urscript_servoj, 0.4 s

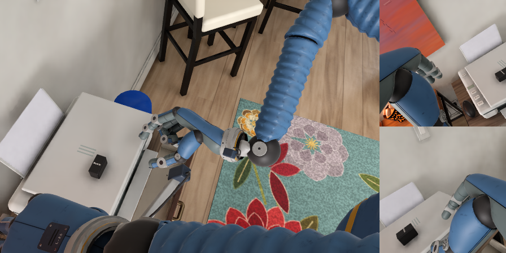R joints 87 33 56 114 4 81 3, 747 -141 924, 67 46 -58, 61 -79 7, 38, tips 26 30 197, 27 119 200, 11 70 119, -18 64 106. L joints 145 -12 1 99 18 -8 -6, 770 166 1113, 0 0 -100, -100 0 0, 154, tips 26 17 196, 37 -167 198, 7 -168 200, -22 -169 194. Torso joints 324. Camera 612 220 1701, 6 -51 -86, -95 -29 11
servoj([1.5129, 0.5825, 0.9704, 1.9960, 0.0636, 1.4084, 0.0603]) # right
rq_move(192) # right
set_thumb([0.026, 0.030, 0.197]) # right
set_index([0.027, 0.119, 0.200]) # right
set_middle([0.011, 0.070, 0.119]) # right
set_ring([-0.018, 0.064, 0.106]) # right
servoj([2.5275, -0.2097, 0.0211, 1.7363, 0.3173, -0.1407, -0.1091]) # left
rq_move(0) # left
set_thumb([0.026, 0.017, 0.196]) # left
set_index([0.037, -0.167, 0.198]) # left
set_middle([0.007, -0.168, 0.200]) # left
set_ring([-0.022, -0.169, 0.194]) # left
set_torso([0.324])

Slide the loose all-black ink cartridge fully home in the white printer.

servoj([1.6230, 0.6806, 0.9189, 1.8738, -0.0310, 0.8684, -0.0648]) # right
rq_move(191) # right
servoj([2.5270, -0.2107, 0.0206, 1.7375, 0.3175, -0.1383, -0.1089]) # left
